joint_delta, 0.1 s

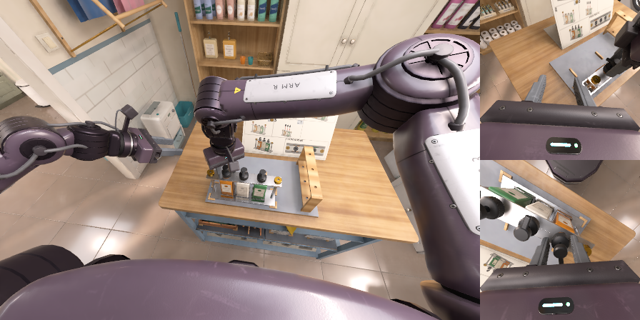R joints 110 -5 -107 86 -73 21 148, 425 97 1056, 0 0 -100, -55 84 0, 38. L joints 128 107 -122 132 -51 6 -101, 454 274 1125, 59 -50 -64, -65 -76 0, 50. Torso joints 808. Base. Camera 129 14 1512, 61 8 -79, 13 -99 0

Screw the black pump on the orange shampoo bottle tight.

R500499500500500501498524 L500501500500500500500500 B500500500
